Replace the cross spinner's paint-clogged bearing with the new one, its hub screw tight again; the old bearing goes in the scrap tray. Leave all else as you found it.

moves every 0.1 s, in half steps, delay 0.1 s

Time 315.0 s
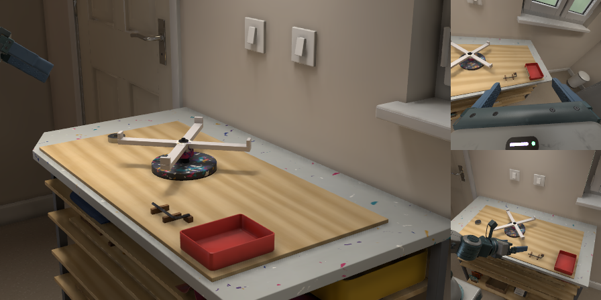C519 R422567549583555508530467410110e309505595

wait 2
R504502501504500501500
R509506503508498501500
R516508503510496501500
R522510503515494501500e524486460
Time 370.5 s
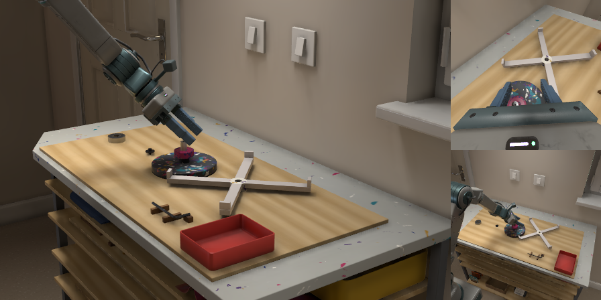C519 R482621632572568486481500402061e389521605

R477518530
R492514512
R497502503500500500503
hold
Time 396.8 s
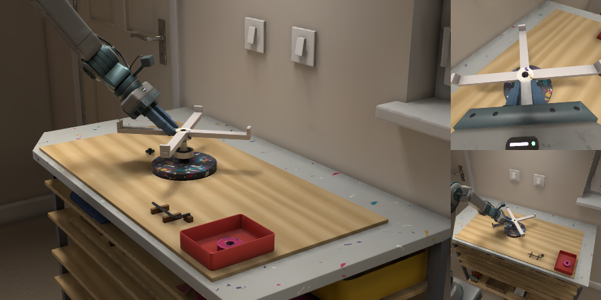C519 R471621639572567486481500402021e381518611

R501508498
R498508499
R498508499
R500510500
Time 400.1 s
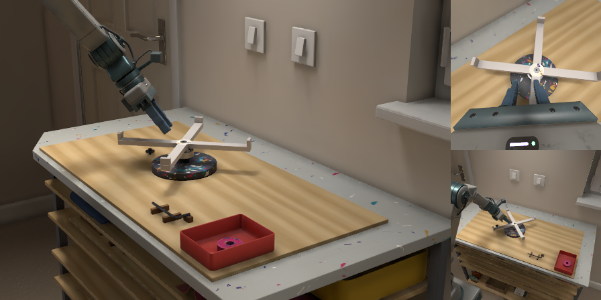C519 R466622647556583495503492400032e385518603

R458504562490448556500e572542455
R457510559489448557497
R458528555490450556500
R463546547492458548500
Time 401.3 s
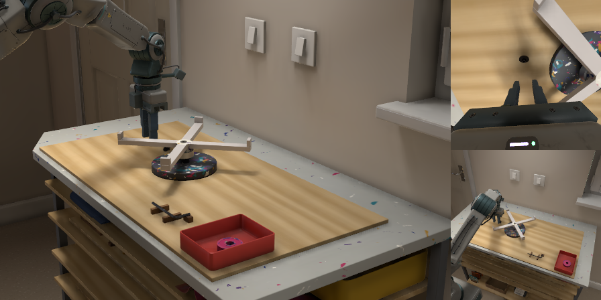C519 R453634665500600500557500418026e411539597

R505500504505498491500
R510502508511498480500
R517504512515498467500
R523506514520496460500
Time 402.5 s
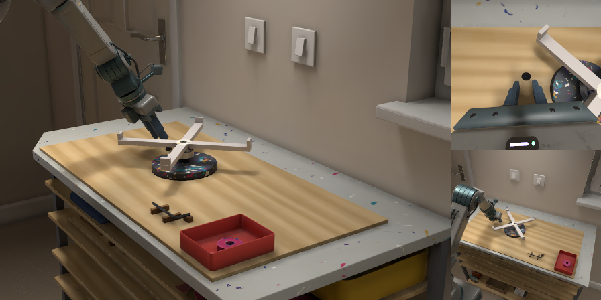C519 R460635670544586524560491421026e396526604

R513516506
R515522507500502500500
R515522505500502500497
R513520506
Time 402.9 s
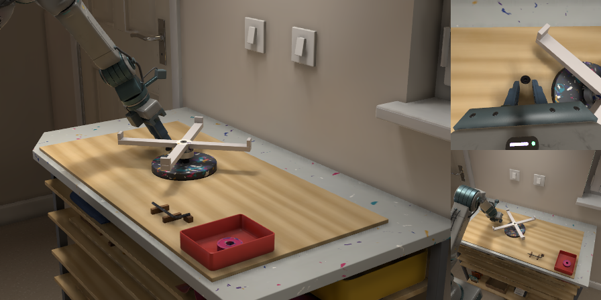C519 R463639671544586524559491420025e398528606

R511516506
hold
hold
R500500500
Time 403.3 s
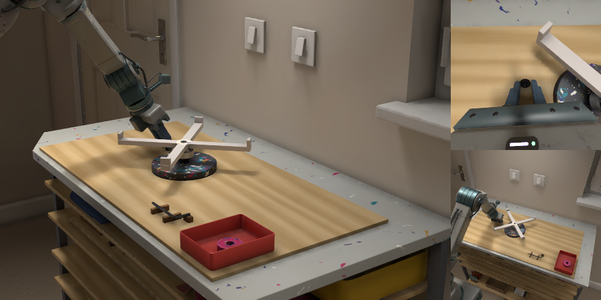C519 R464642672544587523559491420023e400531608

hold
R500500500500500500484
hold
hold
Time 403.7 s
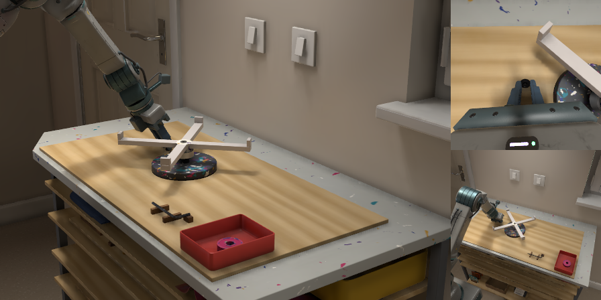C519 R464642672544586524559491420008e400531608

hold
R500498500
R500484500500500500497
R501464496500502500500
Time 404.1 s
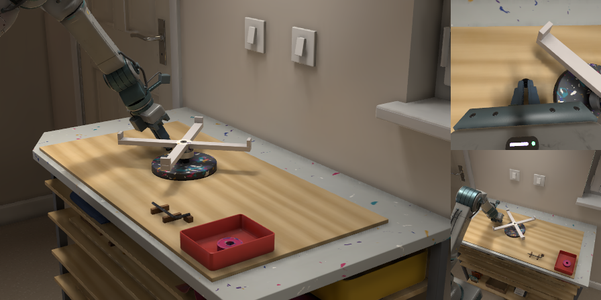C519 R464641672544587523559491420008e400531608

R508444484496502507500
R513436467492502516500
R526438441486504529500
R531446420480506540500
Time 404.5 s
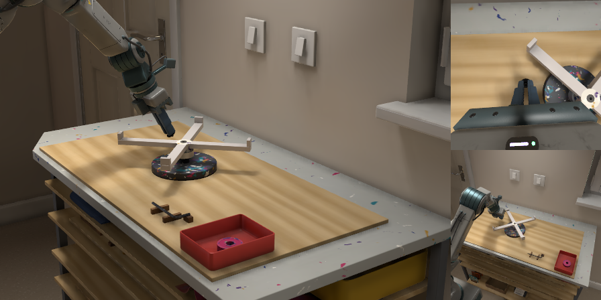C519 R466631669540589520558492419008e401528599

R533450410478506547500
R531450409477506549500
R530452413476506545500
R527462420478506541500
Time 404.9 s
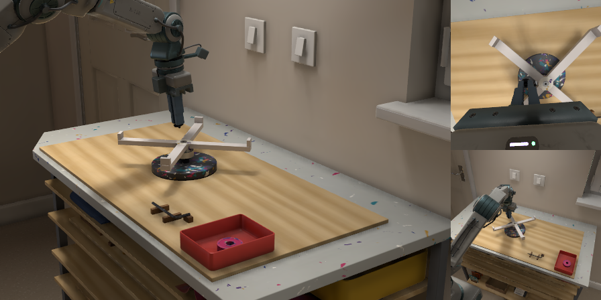C519 R473618648506600502556498417008e410535587

R520490441484504528500
R512516466490502518500
R505518485
R501508496
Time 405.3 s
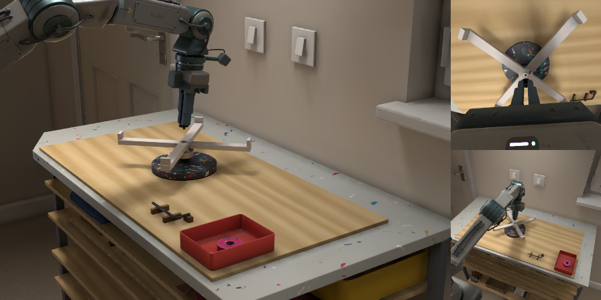C519 R476617638487599493554500416008e416544588

hold
hold
R499516502
R497528503
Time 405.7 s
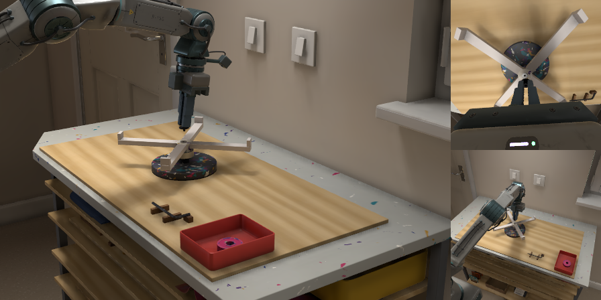C519 R476618638488599492554500416008e417544588

R497530503
R497526501
R498518499
R501512498
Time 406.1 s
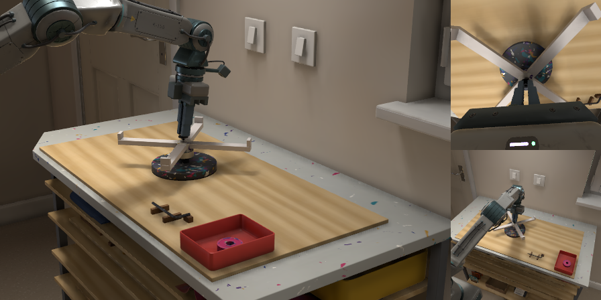C519 R476623638488599492554500416008e418546588

R501510498
R500510500
hold
hold
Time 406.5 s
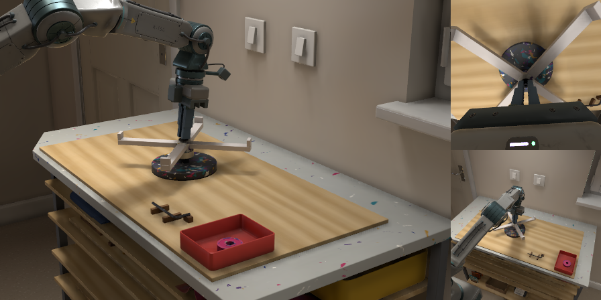C519 R476625638488599492554500416008e418547588

R500500500
hold
hold
hold
R500500500500500500521
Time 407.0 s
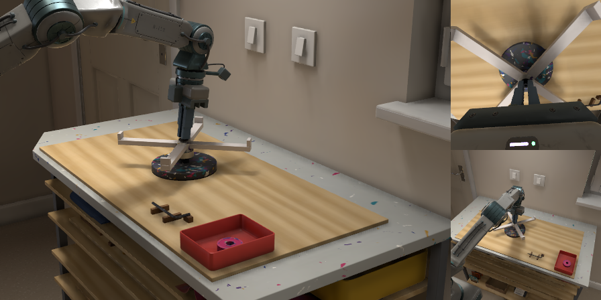C519 R476625638488599492554500416008e418547588

hold
hold
R500500500
R500500500503500497500
R501496498505500491500
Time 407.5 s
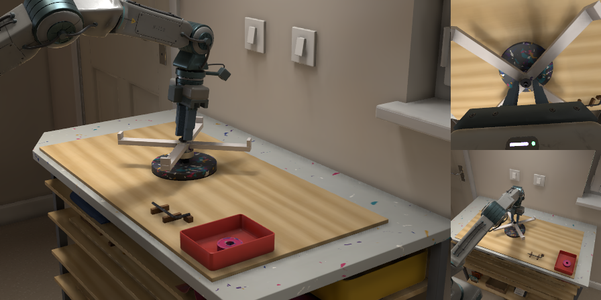C519 R476625638488599492554500416029e418547588

R499496497509500486496
R498504499510500484500
R500508500509500486500
hold
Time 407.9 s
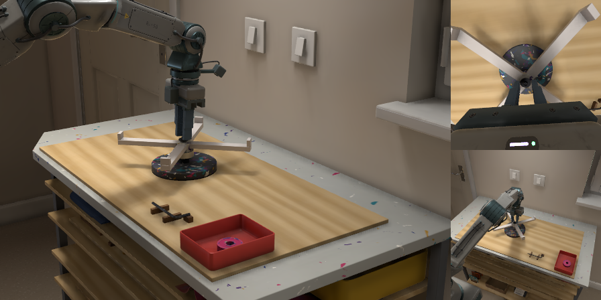C519 R476625638496600497554500416025e415541584

hold
hold
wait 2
R500500500501500498483
hold
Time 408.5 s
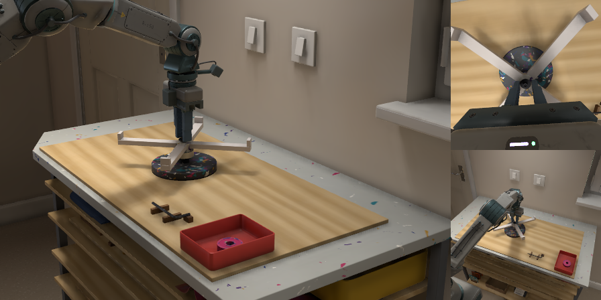C519 R476626638500600500554500416025e415540582

hold
R499502497499502502497
R501502498499520502500
R501502498499562502500
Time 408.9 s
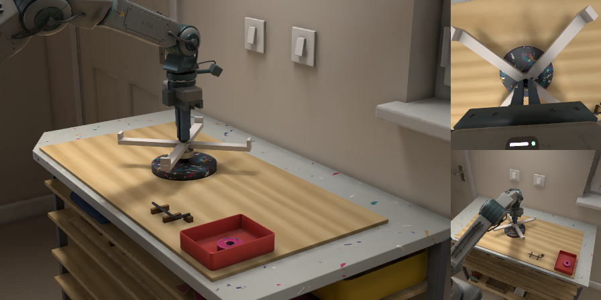C519 R476626638500600500554500416008e414540582

R501502498499600502500
R501502498497616501500
R501502498497620501500
R501504498499620502500
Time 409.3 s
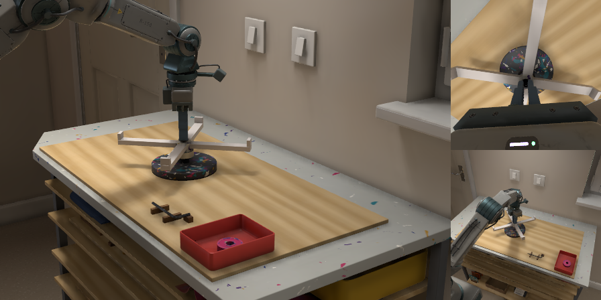C519 R476626638500600500495500400008e412537586

R501504498499620502500
R501504498497618501500
R501504498497618501500
R501504498499620502500
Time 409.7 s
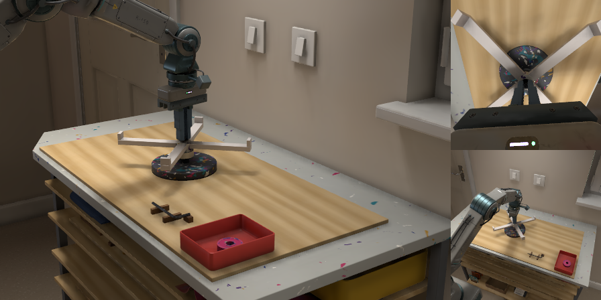C519 R476626638500600500420500440008e409535592

R501504498499620502500
R501504498499618502500
R501506498499618502500
R501506498499618502500
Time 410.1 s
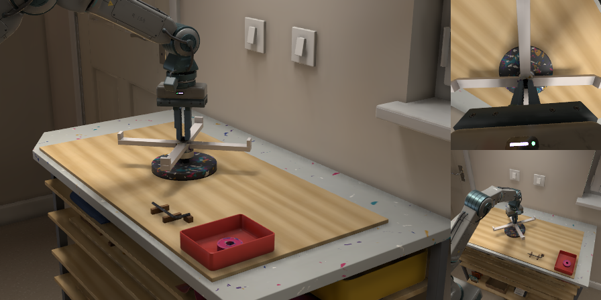C519 R476626638500600500403500523008e406533598

R501506498499620504500
R501506498499620504500
R501506498497618501500
R501506498497618501500
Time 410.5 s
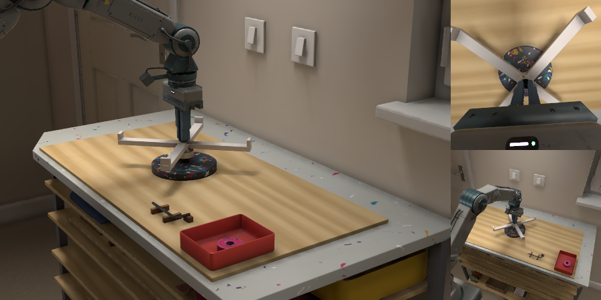C519 R476626638500600501456499590008e403533605

R501506498499620502500
R501506498499620502500
R501508498499618502500
R501508498499618502500
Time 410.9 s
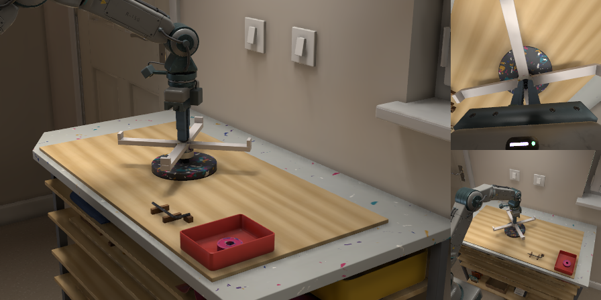C519 R476625638500600500540500592008e400533611

R501508498497618501500
R501508498497618501500
R501508498500620500500
R501508498500620500500
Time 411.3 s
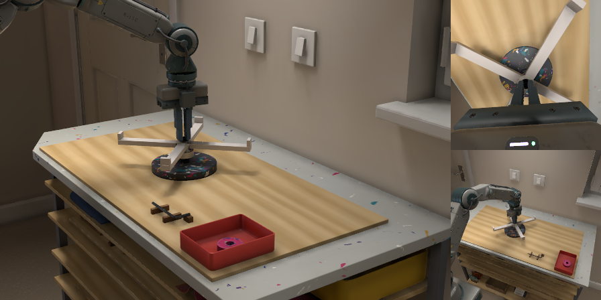C519 R476625638500600500596500529008e397535617

R501508498499618502500
R501508496499618502500
R499510496497620501500
R499510496497620501500
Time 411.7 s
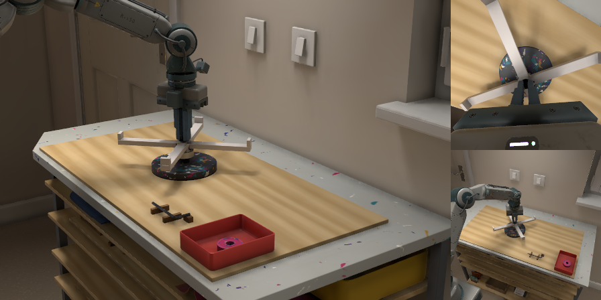C519 R476625638500600501583501445008e395537623

R499510496499600502500
R501510498500556500500
hold
R501508498497502501500
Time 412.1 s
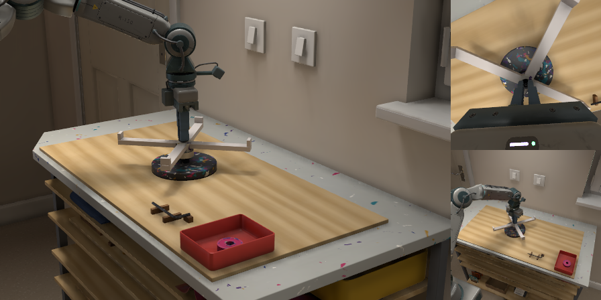C519 R475626638500600501530501405008e393539628

hold
hold
R500500500500500500500
hold
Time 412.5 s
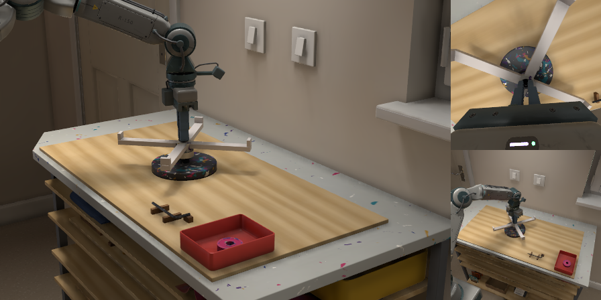C519 R476625638500600500529500404008e393540628

hold
hold
R500500500500500500510
hold
hold
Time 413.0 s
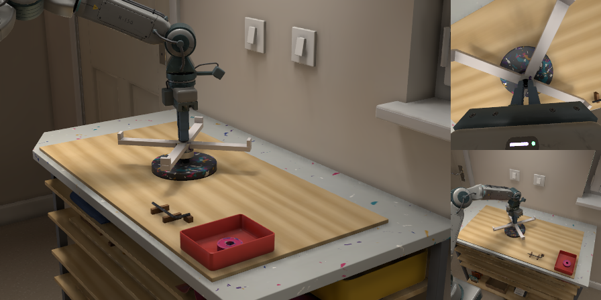C519 R476625638500600500529500404008e393540628

hold
R501500498500488500500
R501502498498444499500
R501502498498404499500
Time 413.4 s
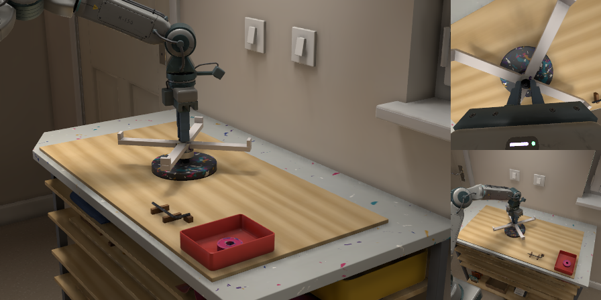C519 R476626638500600500531500405018e393539628

R501500498500384500500
R501500498500382500500
R500500500500382500500
R500500500500382500500
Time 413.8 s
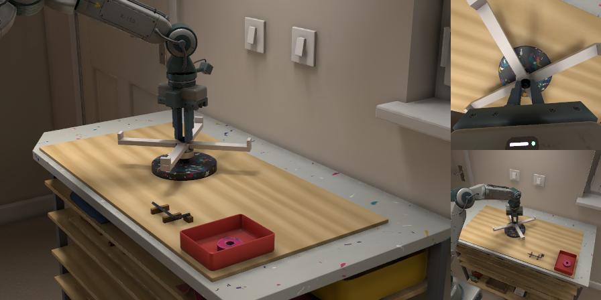C519 R476626638500600500589500454018e395537623

R500500500500380500500
R500500500501380498500
R500500500501382498500
R500500500500382500500
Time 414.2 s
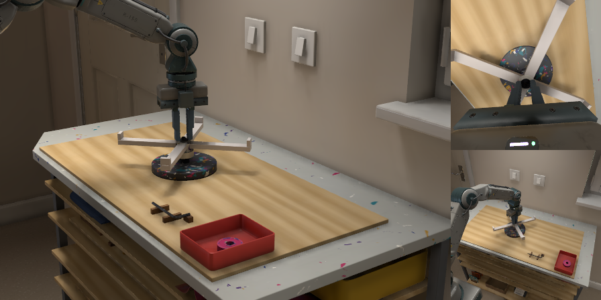C519 R476626638500600500592500539018e397534617

R500500500500382500500
R500498500500382500500
R500498500500382500500
R500500500500380500500
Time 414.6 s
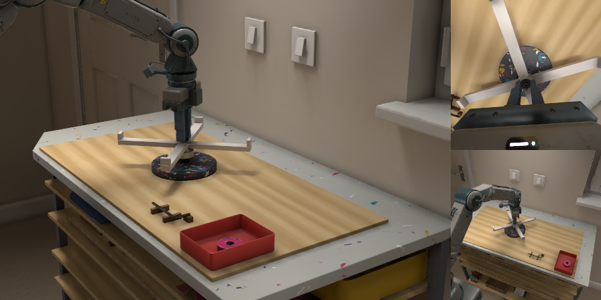C519 R476626638500600500530500596018e400533610

R500500500500380500500
R500500500501382498500
R500500500501382498500
R500498500500382500500
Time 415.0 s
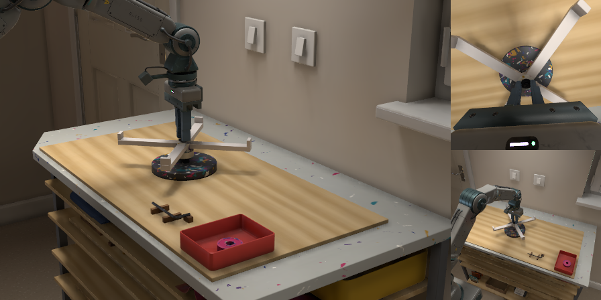C519 R476625638500600500445500584018e403533604

R500498500500382500500
R500500500501382498500
R498500499501382498500
R500500500501382498500
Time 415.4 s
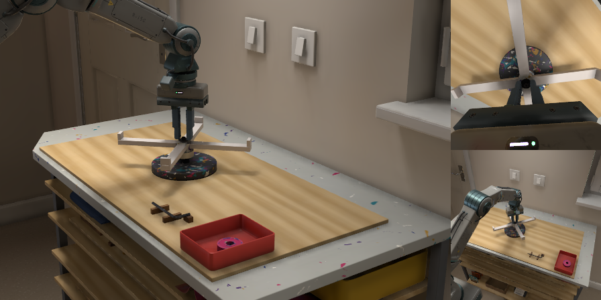C519 R476625638500600500401500512018e406533598

R501500498500380500500
R501500498500380500500
R500500500501382498500
R499502502501382498500
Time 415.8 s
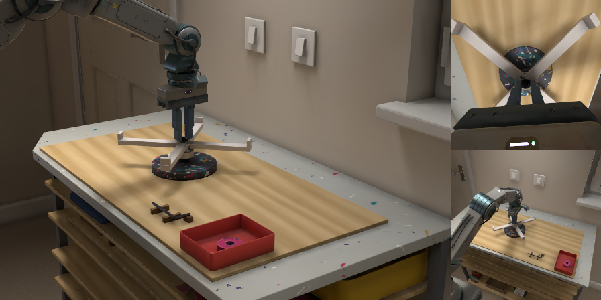C519 R476625638500600500427499431018e409535592

R498502499501382498500
R500504500501382498500
R500502500503382499500
R500500500503392499500
